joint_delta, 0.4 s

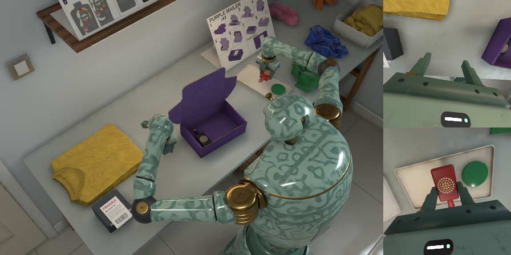R joints 87 66 -79 79 111 -107 133, 528 -514 70, 0 -14 -99, -100 -7 1, 47. L joints 88 49 -63 112 133 -134 98, 493 234 174, 9 -1 -100, -19 -98 0, 75. Torso joints 252. Base. Camera -155 717 1422, 42 -43 -80, -71 -71 0

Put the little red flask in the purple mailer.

R571551507681605376580490 B500500500
